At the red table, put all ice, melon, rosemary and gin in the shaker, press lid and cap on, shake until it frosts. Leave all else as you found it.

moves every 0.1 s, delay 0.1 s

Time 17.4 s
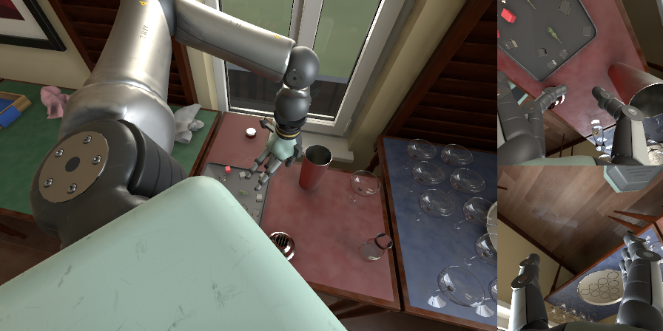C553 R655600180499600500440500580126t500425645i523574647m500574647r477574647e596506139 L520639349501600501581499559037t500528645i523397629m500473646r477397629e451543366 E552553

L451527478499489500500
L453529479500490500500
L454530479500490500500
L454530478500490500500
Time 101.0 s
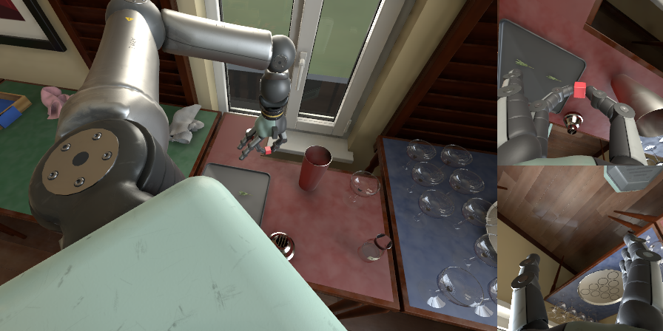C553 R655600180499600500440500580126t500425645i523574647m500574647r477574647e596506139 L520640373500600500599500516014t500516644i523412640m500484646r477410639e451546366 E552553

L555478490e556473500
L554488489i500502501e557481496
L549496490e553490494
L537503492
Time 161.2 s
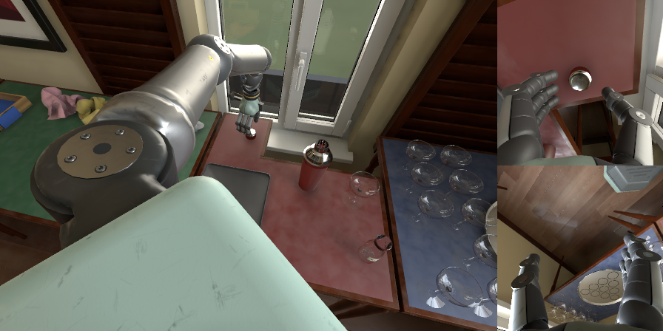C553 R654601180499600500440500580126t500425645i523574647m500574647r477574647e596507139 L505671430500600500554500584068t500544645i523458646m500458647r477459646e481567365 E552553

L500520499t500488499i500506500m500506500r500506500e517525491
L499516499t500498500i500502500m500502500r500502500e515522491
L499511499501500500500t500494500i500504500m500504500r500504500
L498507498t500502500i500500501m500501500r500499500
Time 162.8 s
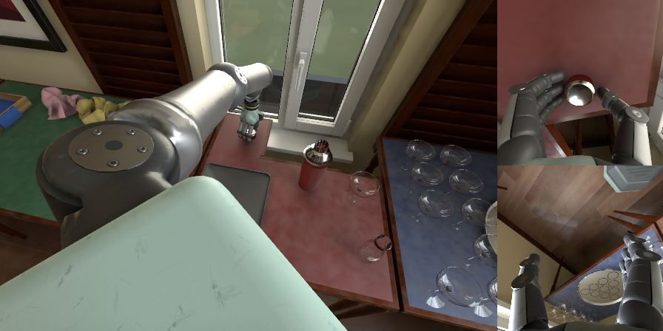C553 R655601180499600500440500580126t500425645i523574647m500574647r477574647e596507139 L506681430500600500554500584051t500535645i523468647m500466647r477467646e487577361 E552553

Lt500495500i500505500m500505500r500505500
Lt500495500i500505500m500505500r500505500
Li500505500m500505500r500505500
Lt500498500i500505500m500501500r500505500
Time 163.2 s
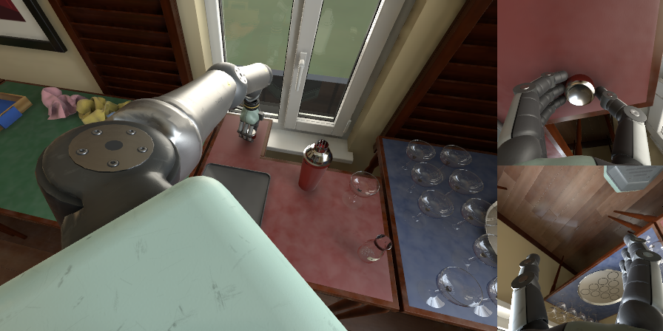C553 R655601180499600500440500580126t500425645i523574647m500574647r477574647e596507139 L506681430500600500554500584046t500532645i523474647m500469647r477471646e487576362 E552553

Lt500501500i500505500r500505500
Li500505500r500505500
Li500505500m500501500r500505500
Li500505500r500505500
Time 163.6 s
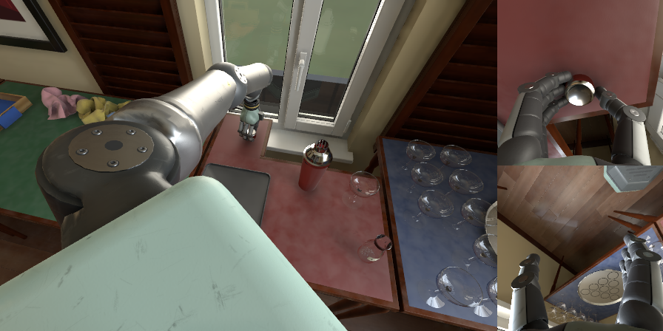C553 R655601180499600500440500580126t500425645i523574647m500574647r477574647e596507139 L506681430500600500554500584046t500532645i523479647m500469647r477477646e487576362 E552553

Li500500499r500505500
Lr500505500
Li500499500r500505500
hold
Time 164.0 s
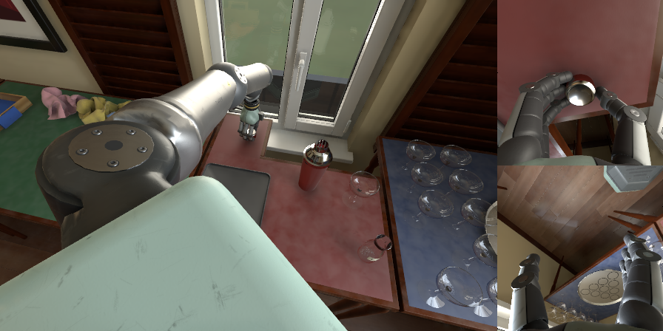C553 R655601180499600500440500580126t500425645i523574647m500574647r477574647e596507139 L506681430500600500554500584046t500533645i523479646m500469647r477480647e487576362 E552553

Lt500499500r500501500
Lt500489498i500504499m500505499r500505498
Lt500480495i500510497m500510498r500510497
Lt500473491i500513496m500514497r500514495
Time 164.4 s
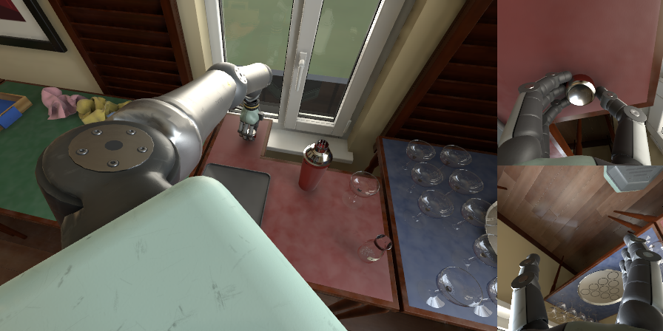C553 R655601180499600500440500580126t500425645i523574647m500574647r477574647e596507139 L506681430500600500554500584046t500532645i523479647m500469647r477480647e487577362 E552553

Li500512496m500514497
L499500497t500475491i500513495m500516496r500514495
L501490495i500513496
L504476491
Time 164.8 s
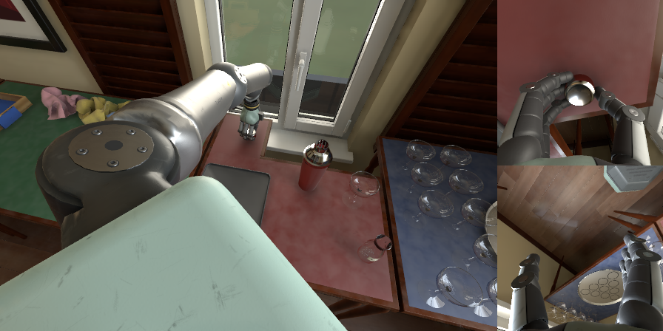C553 R654601180499600500440500580126t500425645i523574647m500574647r477574647e596507139 L506681430500600500554500584041t500529644i523481646m500470646r477482646e485574362 E552553

L511461484
L518453476
L523449470
L525452467
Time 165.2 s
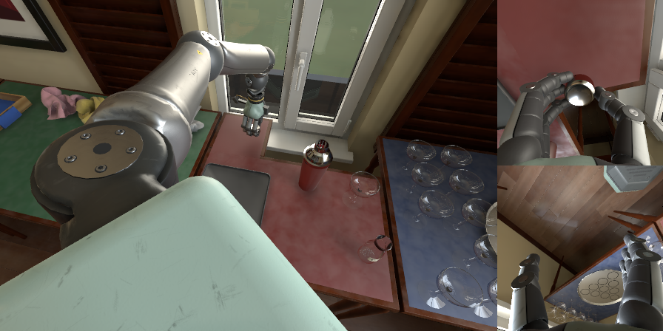C553 R654601180499600500440500580126t500425645i523574647m500574647r477574647e596507138 L511667423500600501554499584041t500529644i523481646m500470646r477483646e473561367 E552553

L527454466
L527455466
L527456466e503475499
L527456466e508467498
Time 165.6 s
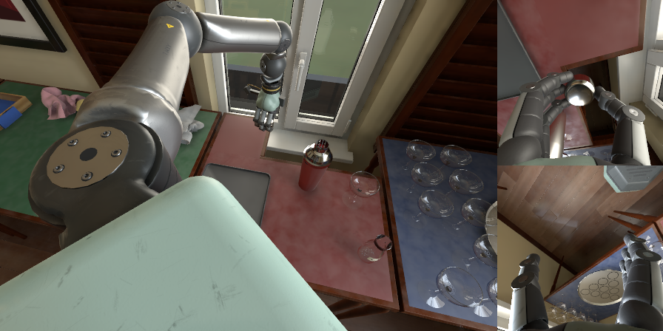C553 R654601180499600500440500580126t500425645i523574647m500574647r477574647e596507139 L523644408500600501554499584041t500529644i523481646m500470646r477483646e465546368 E552553

L528457465e512467497
L529459462e515470496
L532463460e519471495
L532470459e523478495
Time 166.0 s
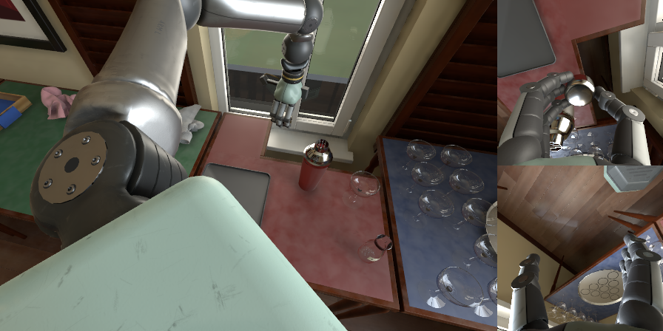C553 R655601180499600500440500580126t500425645i523574647m500574647r477574647e596506139 L536625392500600501554499584041t500529644i523481646m500470646r477483646e470533366 E552553

L536478456e529478493
L536489455e532482492
L531498461e531491493
L525505468
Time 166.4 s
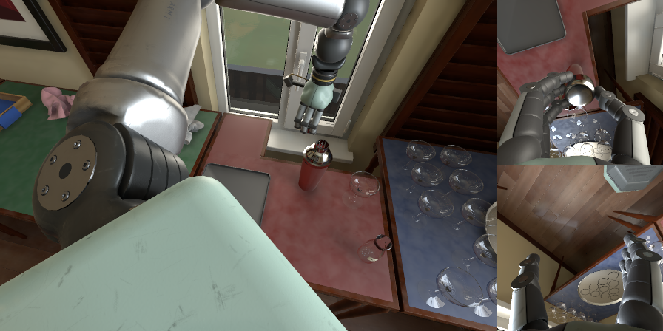C553 R654601180499600500440500580126t500425645i523574647m500574647r477574647e596507139 L551618373500600501554500584041t500529644i523481646m500470646r477483646e481526363 E552553

L515511479
L506512490
L501507497
hold
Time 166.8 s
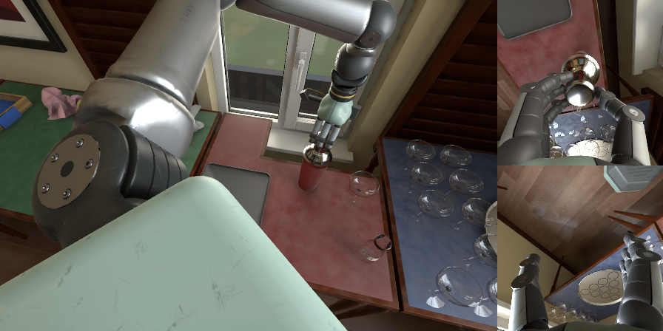C553 R654601180499600500440500580126t500425645i523574647m500574647r477574647e596507139 L557622365499600500554500584041t500529644i523481646m500470646r477483646e486527362 E552553

L499499500
hold
hold
hold
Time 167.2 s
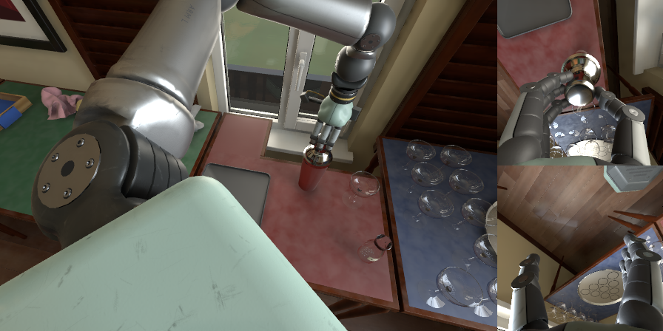C553 R654601180499600500440500580126t500425645i523574647m500574647r477574647e596507139 L557622365500600500554500584041t500529644i523481646m500470646r477483646e486527363 E552553

L498500501
hold
L498500501
hold
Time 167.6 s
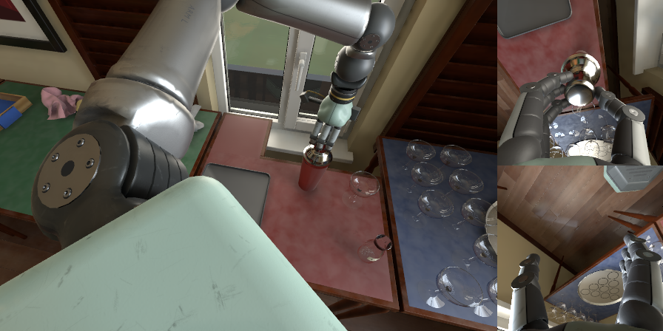C553 R654601180499600500440500580126t500425645i523574647m500574647r477574647e596507139 L557622365500600500554500584041t500529644i523481646m500470646r477483646e486528363 E552553

hold
hold
hold
L499500500
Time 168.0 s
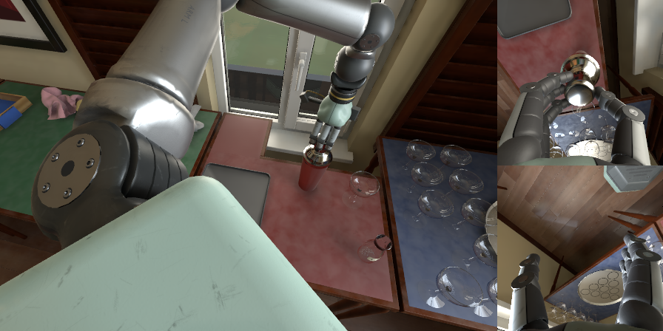C553 R654601180499600500440500580126t500425645i523574647m500574647r477574647e596507139 L557623366500600500554500584041t500529644i523481646m500470646r477483646e486528363 E552553

L500502500
L499504500
L499505500
L498505500
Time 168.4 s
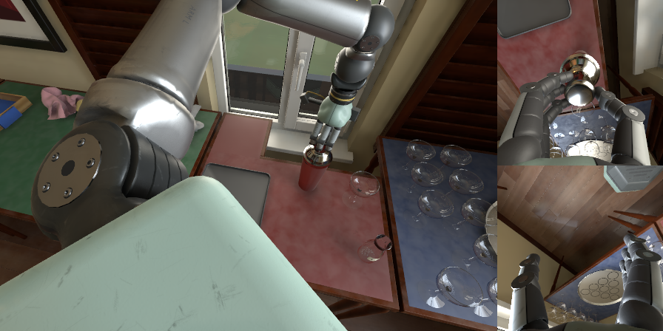C553 R654601180499600500440500580126t500425645i523574647m500574647r477574647e596507139 L557624366500600500554500584041t500529644i523481646m500470646r477483646e487528363 E552553

L498505500
L499505500
L499505500
L499505499
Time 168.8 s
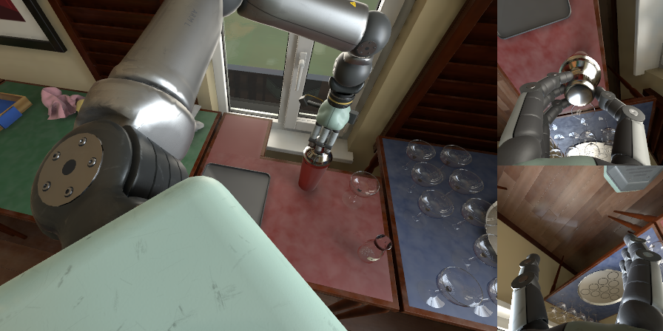C553 R654601180499600500440500580126t500425645i523574647m500574647r477574647e596507139 L557626366500600500554500584041t500529644i523481646m500470646r477483646e487530363 E552553

L499505500
L499505500
L498506500
L498505500
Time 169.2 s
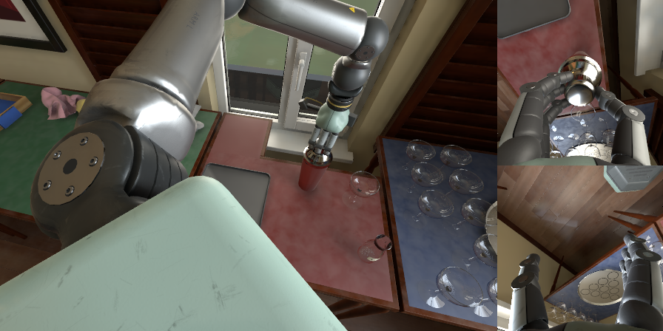C553 R654601180499600500440500580126t500425645i523574647m500574647r477574647e596507139 L557629366500600500554500584041t500529644i523481646m500470646r477483646e487531363 E552553

L498507500
L499509500
L499511500
L498512500m500514497r500513496
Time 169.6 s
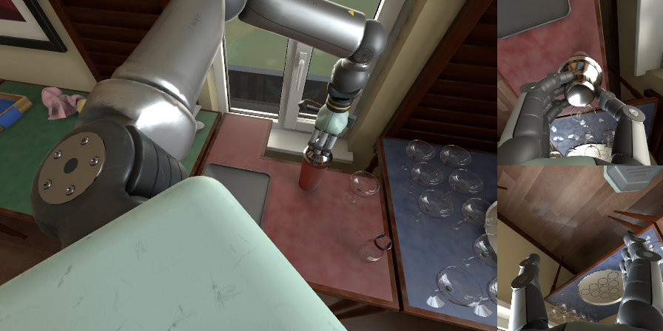C553 R655601180499600500440500580126t500425645i523574647m500574647r477574647e597507140 L558629366500600500554500584041t500529644i523481646m500471646r477483646e488532364 E552553

L499500501
L499500501
hold
hold
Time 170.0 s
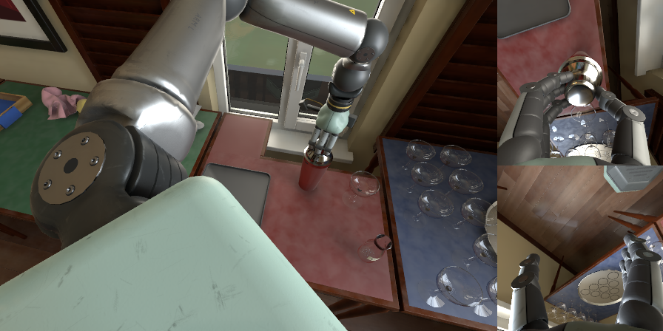C553 R655601180499600500440500580126t500425645i523574647m500574647r477574647e596506139 L557629366499600500554500584041t500530644i523481646m500471646r477483646e488531363 E552553

hold
hold
L499500500
hold
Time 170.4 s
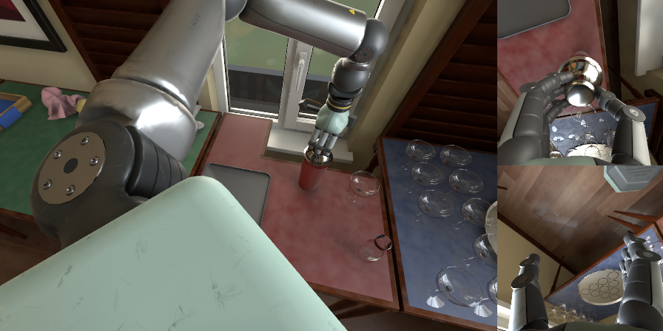C553 R655601180499600500440500580126t500425645i523574647m500574647r477574647e596507139 L557629366500600500554500584041t500530644i523481646m500471646r477483646e488531363 E552553

hold
hold
hold
Lt500486497i500507498m500508499r500508498
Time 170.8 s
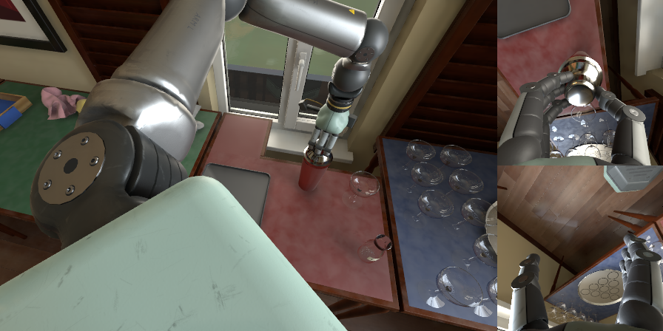C553 R654601180499600500440500580126t500425645i523574647m500574647r477574647e596507139 L557629366500600500554500584041t500530644i523481646m500471646r477483646e488531363 E552553

L498501500t500499500i500501500m500501500r500501500
Lt500501500i500499500m500499500r500499500
hold
Lt500500499i500499500m500499500r500499500
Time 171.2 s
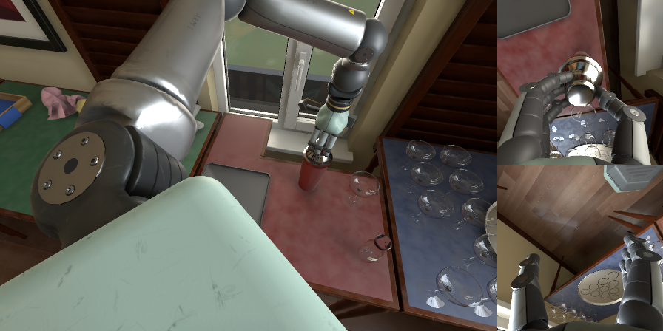C553 R654601180499600500440500580126t500425645i523574647m500574647r477574647e596507139 L557629366500600500554500584045t500532645i523480646m500469646r477482646e488531363 E552553

Li500499500m500499500r500499500
Lt500504500i500495500m500495500r500495500
Lt500509501i500487500m500491500r500486500
Lt500514501i500481500m500489500r500479500
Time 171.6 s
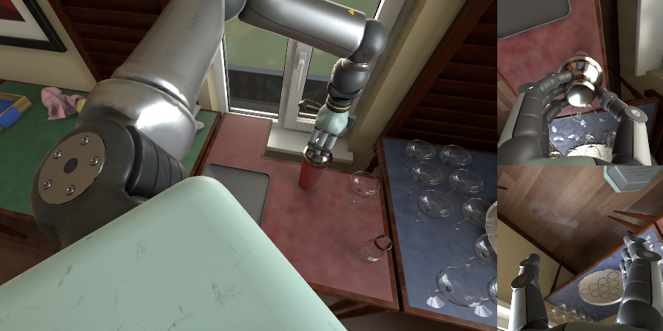C553 R654601180499600500440500580126t500425645i523574647m500574647r477574647e596507139 L557629366500600500554500584049t500533644i523477646m500467646r477479646e487531363 E552553

Lt500513501i500482500m500488500r500480500
Lt500513500i500485500m500488500r500483500
Lt500512500i500488500m500488500r500487500
Lt500513500i500488500m500488500r500488500
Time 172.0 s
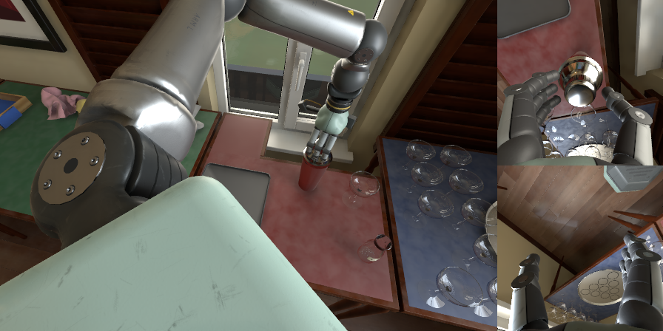C553 R654601180499600500440500580126t500425645i523574647m500574647r477574647e596507139 L557629366500600500554500584076t500547645i523457647m500453647r477457647e487531363 E552553

Lt500513500i500488500m500488500r500488500
Lt500515500i500488500m500488500r500488500
Lt500510500i500490500m500490500r500490500
Lm500495500
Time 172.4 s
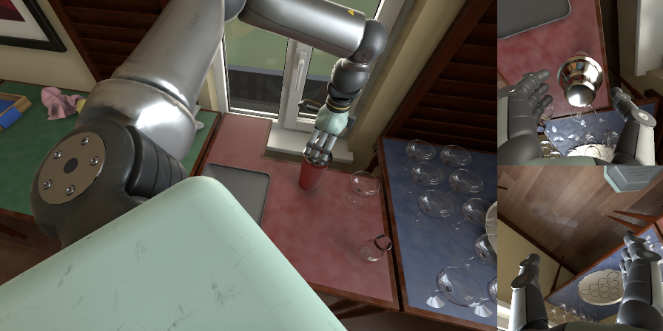C553 R654601180499600500440500580126t500425645i523574647m500574647r477574647e596507139 L557629366500600500554500584105t500562645i523443647m500439647r477443647e487531363 E552553

Lt500501500m500499500
Lt500499500m500502500
hold
hold
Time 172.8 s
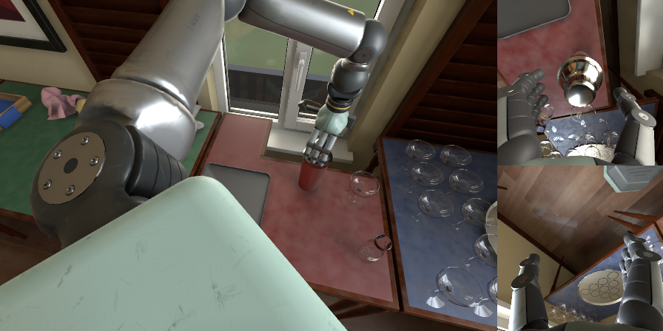C553 R654601180499600500440500580126t500425645i523574647m500574647r477574647e596507139 L557629366500600500554500584110t500564645i523439647m500437647r477439647e487531363 E552553

L499499500
hold
L499498500
L498495500
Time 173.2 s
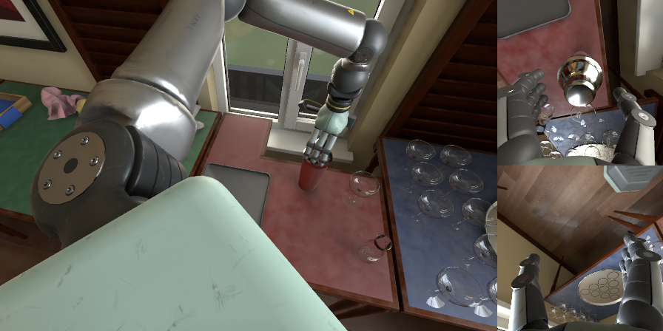C553 R654601180499600500440500580126t500425645i523574647m500574647r477574647e596507139 L557629366500600500554500584109t500564645i523439647m500438647r477439647e487531363 E552553

L498492500
L497488500
L495483502
L491482504499499497500
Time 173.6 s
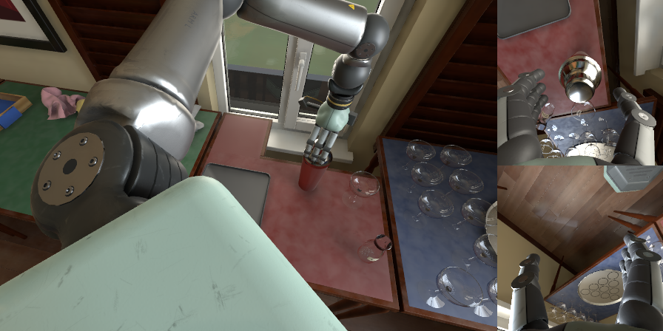C553 R654601180499600500440500580126t500425645i523574647m500574647r477574647e596507139 L557626366500600500554500584109t500564645i523439647m500438647r477439647e486530363 E552553

L485483506496499493500
L479487508493499489500
L475490511490498484500
L474497512489498482500
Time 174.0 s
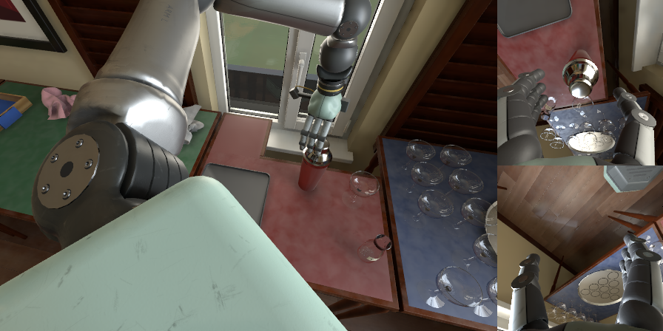C553 R654601180499600500440500580126t500425645i523574647m500574647r477574647e596507139 L550619369512599493553499585109t500564645i523439647m500438647r477439647e465532366 E552553

L476504511489498482500
L481513508489498482500
L488521504489498481500
L492527502490498481500
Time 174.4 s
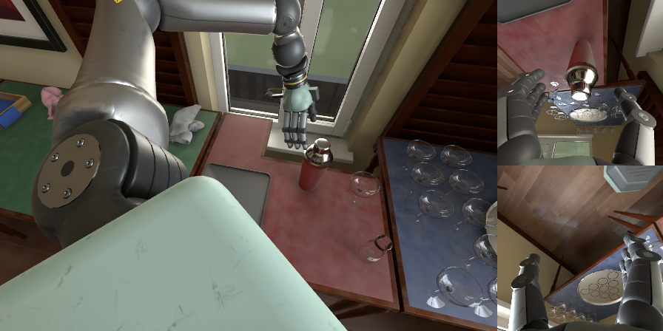C553 R655601180499600500440500580126t500425645i523574647m500574647r477574647e597507139 L542622373538590478550500586109t500564645i523439647m500438647r477439647e442543364 E552553

L494530502490498481500
L496531502490498481500
L497531501490497481500
L497532500490497481500
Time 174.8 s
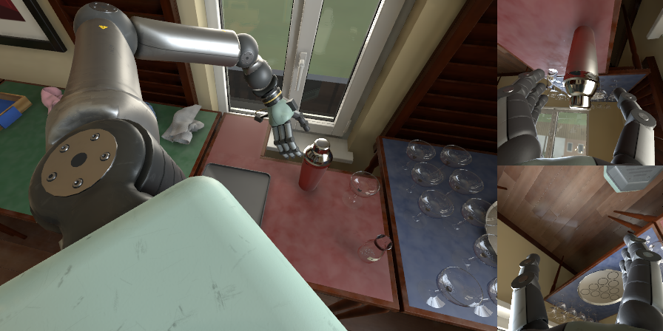C553 R655601180499600500440500580126t500425645i523574647m500574647r477574647e597507139 L541635374562571466548500588109t500564645i523439647m500438647r477439647e434552361 E552553

L497532500491497480500
L498530500492498481500
L498527500492498483500
L499523499493498486500
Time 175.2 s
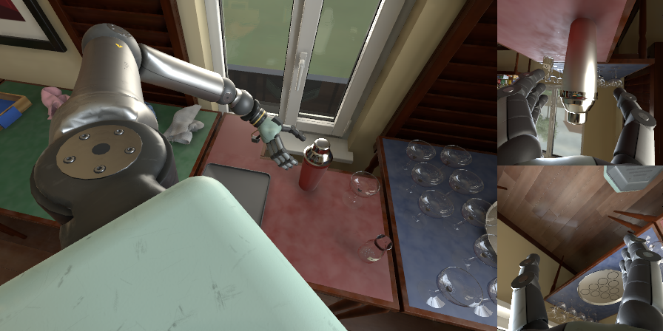C553 R655601180499600500440500580126t500425645i523574647m500574647r477574647e597507139 L540648374579547460545499589109t500564645i523439647m500438647r477439647e437562362 E552553

L499520498494498488500
L500515498496499490500r500499500
L499513498497499492500
L499508499497499494500
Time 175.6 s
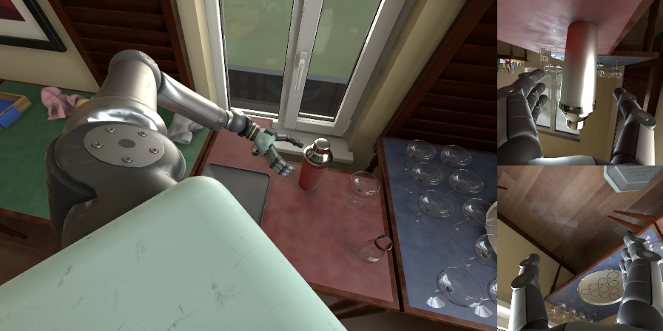C553 R655601180499600500440500580126t500425645i523574647m500574647r477574647e596507139 L540655374586530458544499590109t500564645i523439647m500438647r477438647e442574361 E552553

L499503499
L500500499
hold
hold
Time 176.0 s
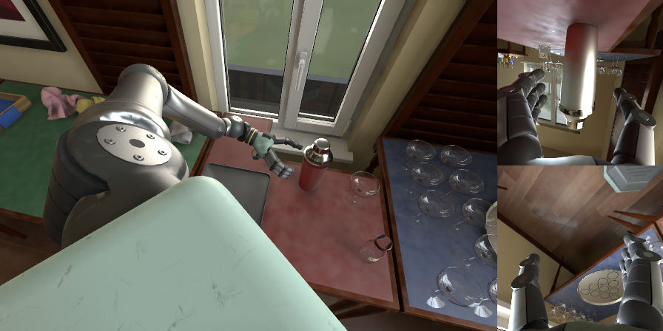C553 R655601180499600500440500580126t500425645i523574647m500574647r477574647e596507139 L540657374587526458543500590109t500564645i523439647m500438647r477438647e443576360 E552553

hold
hold
L500499499
hold
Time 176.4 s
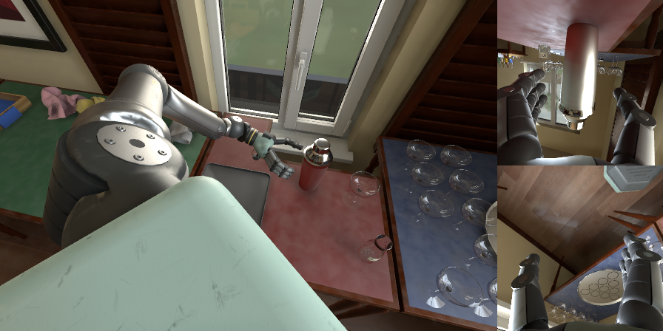C553 R655601180499600500440500580126t500425645i523574647m500574647r477574647e596507139 L540657374587526458543500590109t500564645i523439647m500438647r477438647e443576360 E552553

hold
hold
L508501495t500497500i500503500m500502500r500502500
L516504490t500495500i500504500m500506500r500504500
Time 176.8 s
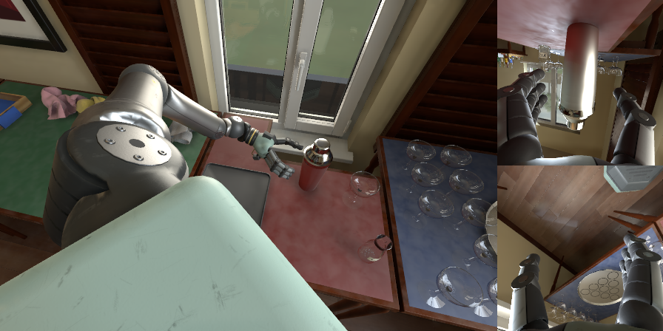C553 R655601180499600500440500580126t500425645i523574647m500574647r477574647e596507139 L541657374587526458543500590109t500564645i523439647m500438647r477438647e444577360 E552553

L521506488i500504500m500504500e516505503
L522506489i500505500m500504500r500504500
L521505490t500498500i500505500m500504500r500504500
L517505491t500498500m500504500r500504500
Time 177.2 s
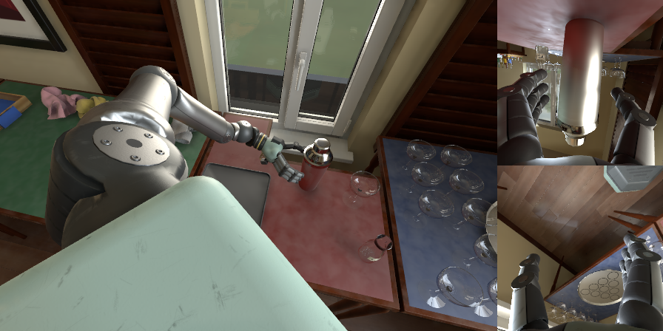C553 R655601180499600500440500580126t500425645i523574647m500574647r477574647e596506139 L550659369587526458543500590100t500559645i523444647m500442647r477442647e450579361 E552553

L512503493t500498500m500504500r500504500
L508502495t500497500
L505501497t500497500
L503500498t500495500i500504500m500503500r500503500
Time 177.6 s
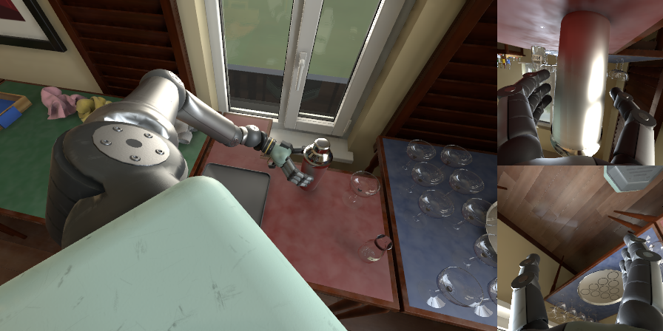C553 R655601180499600500440500580126t500425645i523574647m500574647r477574647e596506139 L555661366587526458543500590093t500557645i523446647m500446647r477446647e452581361 E552553

Lt500500499i500501500m500501500r500501500
Lt500498500i500501500m500501500r500501500
Lt500500499i500499500m500499500r500499500
Lt500499500i500499500
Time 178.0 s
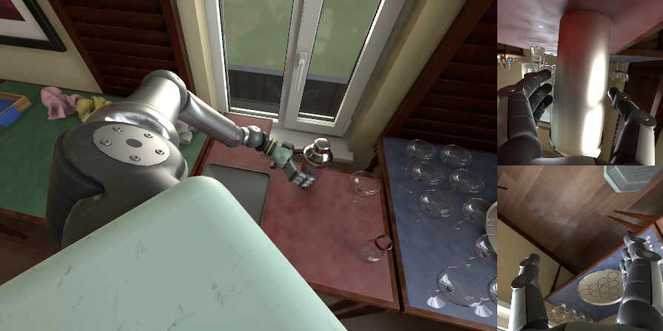C553 R655601180499600500440500580126t500425645i523574647m500574647r477574647e596506139 L556661366587526458543500590090t500555645i523448647m500448647r477448647e453581361 E552553

Lt500499500i500501500m500502500r500501500
Lt500496500i500505500m500505500r500505500
Lt500495500
Lt500495500i500505500m500505500r500505500
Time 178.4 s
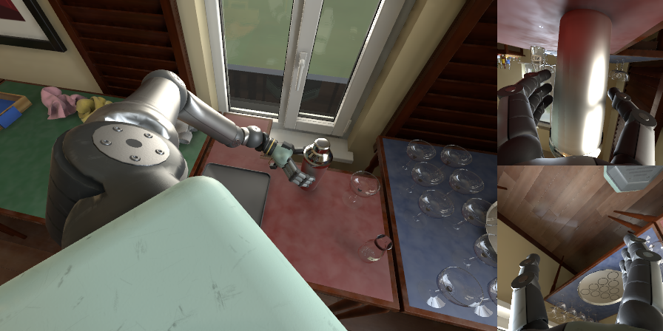C553 R655601180499600500440500580126t500425645i523574647m500574647r477574647e596506139 L556661366587526458543500590086t500553645i523450647m500450647r477449647e453581361 E552553

Li500505500m500505500r500505500
Li500505500m500505500r500505500
Lt500497500i500505500m500505500r500505500
Lt500497500i500505500m500505500r500505500
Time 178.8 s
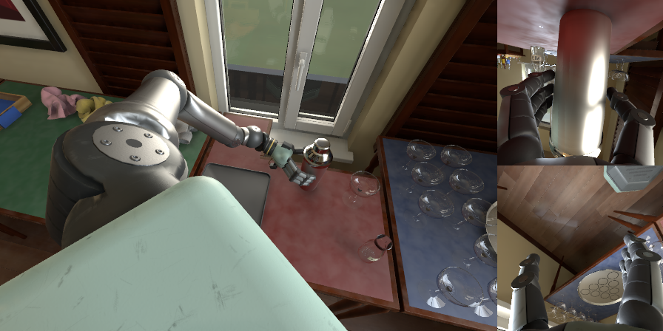C553 R655601180499600500440500580126t500425645i523574647m500574647r477574647e596506139 L556661366587526458543500590077t500550645i523456647m500455647r477455647e453581361 E552553

Lt500496500i500505500m500499500r500499500
Lt500496500i500505500m500499500r500499500
Lt500500501i500501500m500501500r500501500
Lt500491500i500505500m500507500r500507500
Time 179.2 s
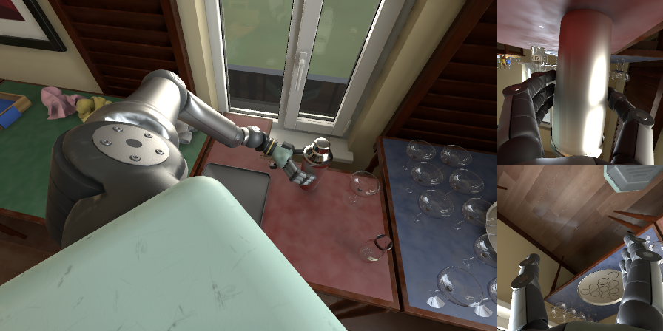C553 R655601180499600500440500580126t500425645i523574647m500574647r477574647e596506139 L556661366587526458543500590074t500547645i523458647m500456647r477455647e453581361 E552553

Lt500480498i500511499m500512499r500512499
Lt500472495i500516498m500515498r500515498
hold
L499498499t500472495i500517498m500516498r500516498
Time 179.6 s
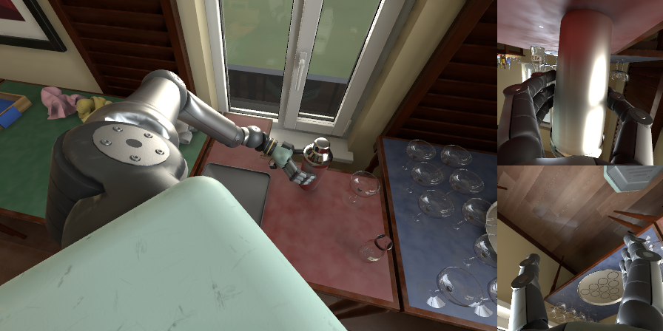C553 R655601180499600500440500580126t500425645i523574647m500574647r477574647e596506139 L556661366587526458543500590070t500545645i523459647m500458646r477458647e453581361 E552553

L499496498
L499490498
L499484499501500499500
L499478500502500499500
